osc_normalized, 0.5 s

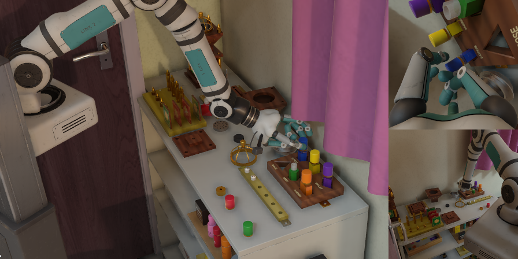R 598 -441 86, 51 -68 -53, 67 70 -26, 31, tips 0 -26 147, -22 7 87, -9 -14 111, -16 22 146, -39 -13 146. Base. Camera -594 -1286 1115, 57 61 -55, 69 -72 -8

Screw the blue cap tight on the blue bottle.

[-0.006, -0.021, -0.002, 0.006, -0.008, 0.716, 0.58, 0.000, 0.000, 0.000, 0.000, 0.000, 0.000, 0.000, 0.000, 0.000, 0.000, 0.000, 0.000, 0.000, 0.000, 0.000, 0.000, 0.000, 0.000]
